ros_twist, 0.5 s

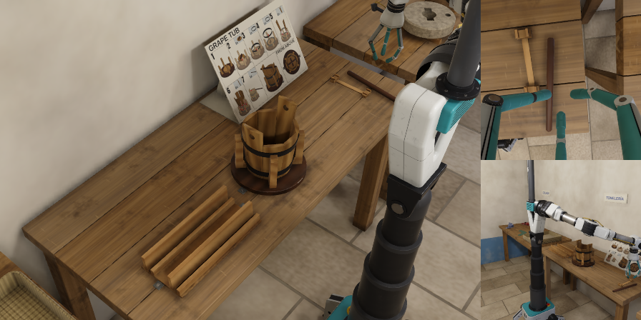R 465 -704 128, 5 2 -100, -58 -81 -4, 35, tips 0 -24 199, 21 12 199, -21 12 200. Base. Camera -329 1047 1459, 45 -54 -71, -77 -64 0

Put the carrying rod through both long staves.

twist: {linear: {x: -0.006, y: 0.034, z: -0.090}, angular: {x: -0.04, y: 0.06, z: 0.63}}
gripper: {position: 0.034}
thumb: {thumb_x: 0.000, thumb_y: 0.000, thumb_z: 0.000}
index: {index_x: 0.000, index_y: 0.000, index_z: 0.000}
middle: {middle_x: 0.000, middle_y: 0.000, middle_z: 0.000}
cmd_vel: {linear: {x: 0.000, y: 0.000}, angular: {z: 0.000}}
